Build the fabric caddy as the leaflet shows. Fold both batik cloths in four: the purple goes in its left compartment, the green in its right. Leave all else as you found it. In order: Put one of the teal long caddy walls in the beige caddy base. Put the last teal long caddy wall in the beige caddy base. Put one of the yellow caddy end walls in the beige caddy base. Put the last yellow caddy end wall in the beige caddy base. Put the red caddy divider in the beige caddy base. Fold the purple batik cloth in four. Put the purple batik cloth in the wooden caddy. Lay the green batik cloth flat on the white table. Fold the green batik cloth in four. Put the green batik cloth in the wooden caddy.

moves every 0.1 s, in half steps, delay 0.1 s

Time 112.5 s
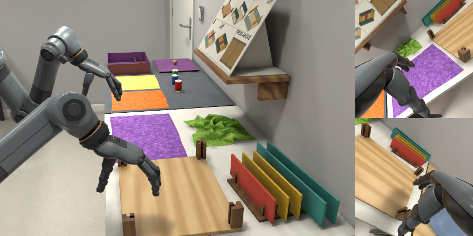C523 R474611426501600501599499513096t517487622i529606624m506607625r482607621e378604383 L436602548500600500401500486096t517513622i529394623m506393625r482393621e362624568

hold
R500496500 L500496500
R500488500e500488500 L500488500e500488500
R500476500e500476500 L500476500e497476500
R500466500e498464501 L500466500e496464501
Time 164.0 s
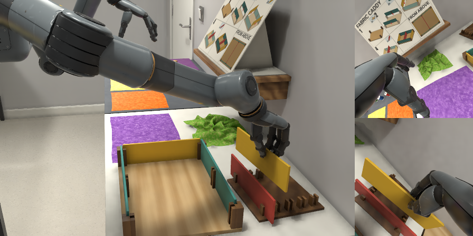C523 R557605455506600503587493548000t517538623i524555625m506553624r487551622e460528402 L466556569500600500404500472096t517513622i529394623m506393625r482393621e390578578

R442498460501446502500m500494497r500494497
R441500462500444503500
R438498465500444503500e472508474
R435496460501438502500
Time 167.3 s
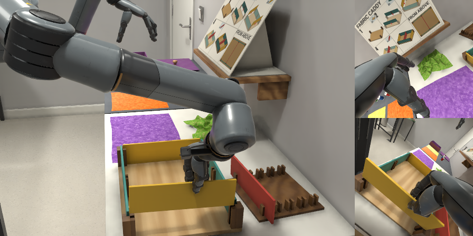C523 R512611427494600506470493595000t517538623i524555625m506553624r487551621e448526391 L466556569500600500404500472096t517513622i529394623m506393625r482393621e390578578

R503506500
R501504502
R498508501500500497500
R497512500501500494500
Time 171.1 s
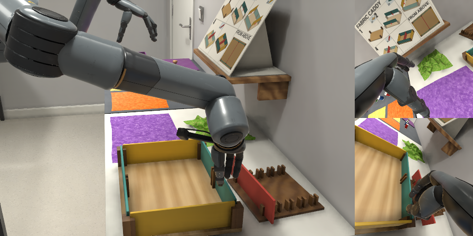C523 R530612440501600505536495593017t517530623i525563624m506563624r486564621e449525391 L466556569500600501404500472096t517513622i529394623m506393625r482393621e390578578

R547508536499552496500e527480517
R541508529500544497500e526490520
R541508529500542497500e518510519
R539510533499542498500
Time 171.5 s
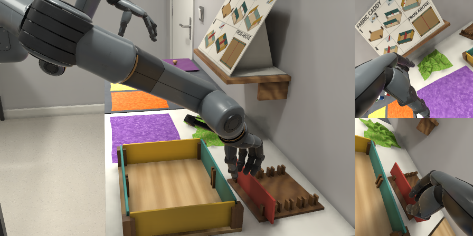C523 R541613447504600504570494571017t517530623i525563624m506563624r486564621e454522395 L466556569500600500404500472096t517513622i529394623m506393625r482393621e390578578

R539510533497542497500
R543510532499544496500
R541512529499544496500
R536510525499538496500
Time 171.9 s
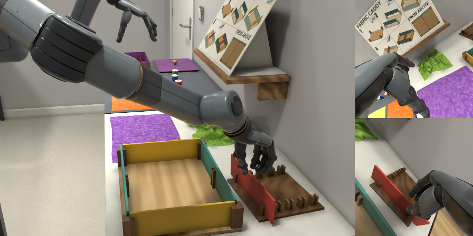C523 R550615454505600503588494547017t517530623i525563624m506563624r486564621e456531399 L466556569500600500404500472096t517513622i529394623m506393625r482393621e390578578

R521506514499524498500
R508504504499508498500
hold
hold
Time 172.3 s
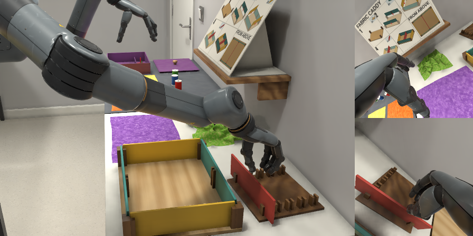C523 R555616458506600502595494530016t517530623i525563624m506563624r486564621e457539404 L466556569500600500404500472096t517513622i529394623m506393625r482393621e390578578

hold
hold
R495514497
R491530492
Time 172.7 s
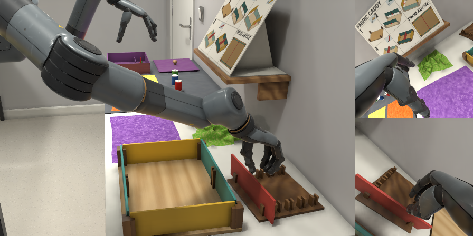C523 R555617457507600502595493530016t517530623i525563624m506563624r486564621e457539404 L466556569500600500404500472096t517513622i529394623m506393625r482393621e390578578

R491536492500498500500
R493534495
R496534498
R500530500
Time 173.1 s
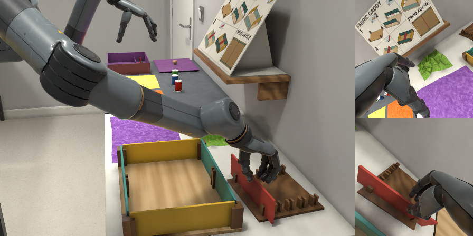C523 R553623456507600502595493531016t517530623i525563624m506563624r486564621e455542405 L466556569500600500404500472096t517513622i529394623m506393625r482393621e390578578

R501516502
hold
hold
hold
hold
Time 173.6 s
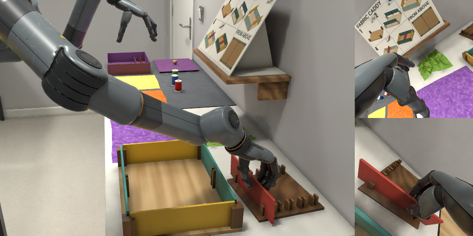C523 R553627456507600502595493531016t517530623i525563624m506563624r486564621e455545407 L466556569500600500404500472096t517513622i529394623m506393625r482393621e390578578

Rt500505500i500496500m500496500r500496500
hold
Rm500496500r500496500
Rt500504500i500496500m500496500r500495500
Rt500504500i500496500m500496500
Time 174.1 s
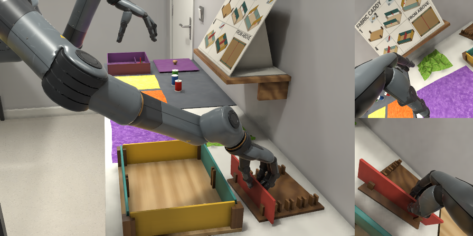C523 R553627456507600502595493531008t517534623i525559624m506559624r486560621e455545407 L466556569500600500404500472096t517513622i529394623m506393625r482393621e390578578

Rt500504500i500496500m500496500r500495500
Rt500499500m500495500r500495500
Rt501506498m500499499r500495500
Rt502518494i499492497m500497498
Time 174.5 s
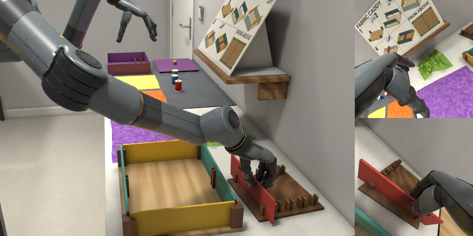C523 R553627456507600502595493531003t517536624i524556625m506555625r487555621e455545407 L466556569500600500404500472096t517513622i529394623m506393625r482393621e390578578

Rt504529487i499486494m500495496r500496498
R498492501t504530486i499485493m500493496r500494498
R500474500t504530486i499484493m500491496r500494497
R500456500t504529486
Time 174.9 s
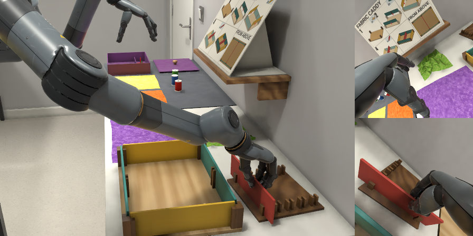C523 R553627456507600501595493531000t517539623i524555624m506555624r487554622e455544407 L466556569500600500404500472096t517513622i529394623m506393625r482393621e390578578

R500446500
R500438500m500492496
R502432499
R500438500e502460480
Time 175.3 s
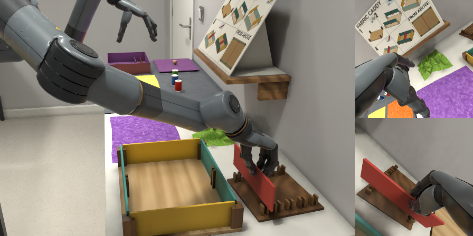C523 R553616456507600501595493531000t517539623i524556625m506555624r487553621e455539402 L466556569500600500404500472096t517513622i529394623m506393625r482393621e390578578

R500450500e504464486
R500466500
R500486500
hold
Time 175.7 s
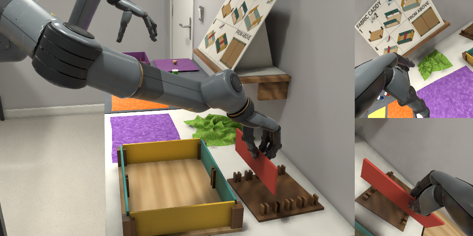C523 R553605456507600502595493531000t517539623i524556625m506555624r487553621e455532399 L466556569500600500404500472096t517513622i529394623m506393625r482393621e390577578

R500498500
hold
R488498502500490500500
R469498507501472502500
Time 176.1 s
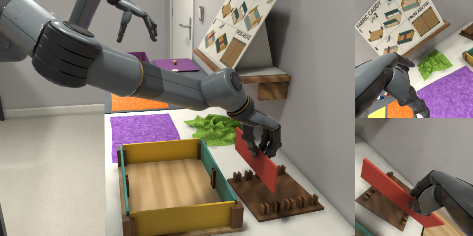C523 R553605456507600502595493532000t517539623i524556625m506555624r487553621e455531399 L466556569500600500404500472096t517513622i529394623m506393625r482393621e390578578

R450496512501454502500
R436496516501440502500i499483492r500496498
R430496515501436502500
R432496514500436503500
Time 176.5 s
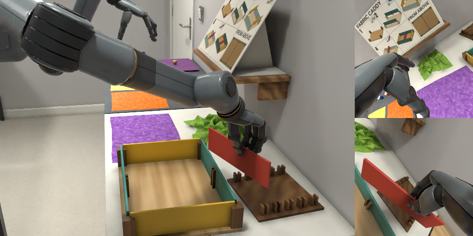C523 R542604459505600504577493563000t517539623i524556625m506555624r487553621e454524395 L466556569500600500404500472096t517513622i529394623m506393625r482393621e390578578

R433496515500436503500
R429496521500434503500
R427494520503432503500
R422494521503432503500
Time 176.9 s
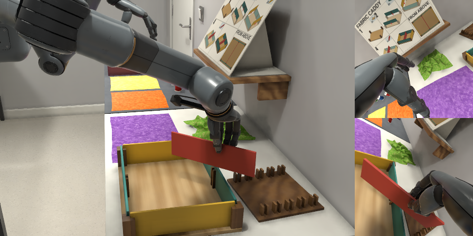C523 R528604462503600505540495591000t517539623i524556624m506555624r487553621e453517393 L466556569500600500404500472096t517513622i529394623m506393625r482393621e390578578

R422494521503432503500
R422500521500432503500
R428504519500438503500
R440510515500452503500
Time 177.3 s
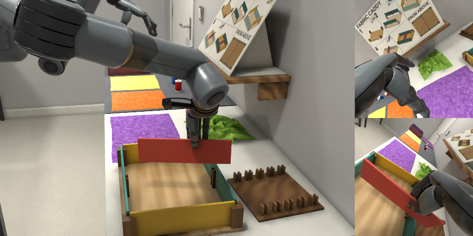C523 R511603467500600505493495600000t517539623i524556624m506555624r487553621e452519392 L466556569500600500404500472096t517513622i529394623m506393625r482393621e390578578

R458512511500468503500
R478508505
hold
hold
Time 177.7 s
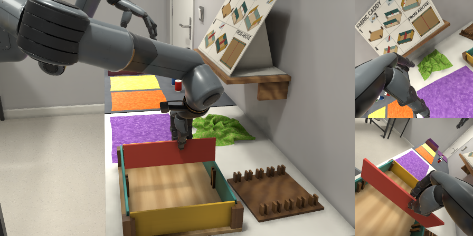C523 R504605469498600505474495596000t517539623i524556624m506555624r487553621e453521393 L466556569500600500404500472096t517513622i529394623m506393625r482393621e390578578

R500500500
hold
R500504503501498504500e509500508
R501508504499498506500
R503508503499500506500
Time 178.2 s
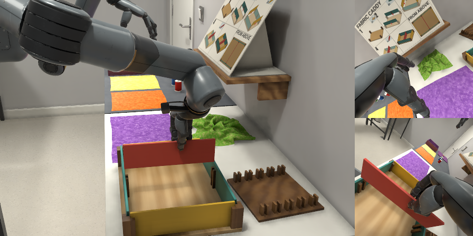C523 R504606469496600505473494596000t517539623i524556624m506555624r487553621e454521394 L466556569500600500404500472096t517513622i529394623m506393625r482393621e390577578

R503506503
R501502502500500503500
Rt505528487i499482492m500493497
hold
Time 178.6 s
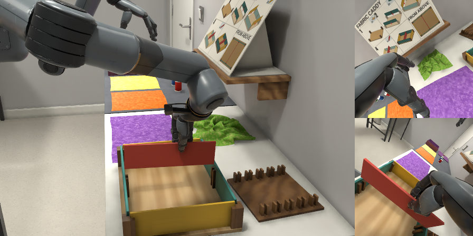C523 R504607469493600505474494596000t517539623i524556624m506555624r487553621e455523395 L466556569500600500404500472096t517513622i529394623m506393625r482393621e390577578

R498500501
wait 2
R500504500
R500510500
R500510500502498499500
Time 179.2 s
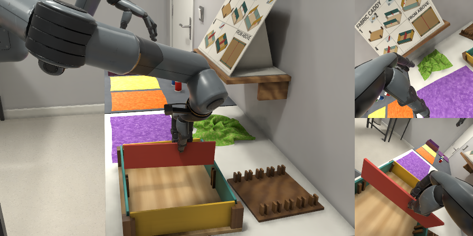C523 R504608469493600505474494596000t517539623i524556625m506555624r487553621e455523396 L466556569500600500404500472096t517513622i529394623m506393625r482393621e390577578

R500508500
R503506500
R503504500
R500506500500500497500
